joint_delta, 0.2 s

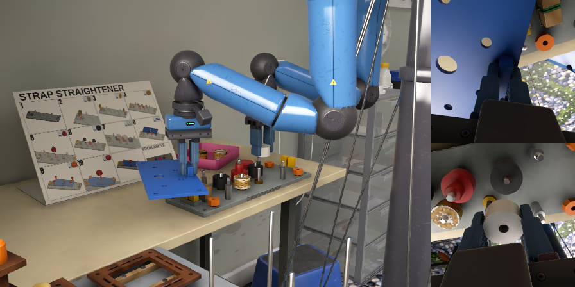R joints -47 -9 120 0 -111 63, 278 -3 90, 0 -1 -100, -28 -96 1, 41. L joints 17 -12 126 0 -113 -64, 335 292 105, 0 0 -100, -73 -68 0, 13. Torso joints 686. Base. Camera -185 1143 404, 46 -86 -24, -88 -47 0

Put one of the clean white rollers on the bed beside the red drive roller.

R469518453505532533490 L498499503499500501487 B500500500
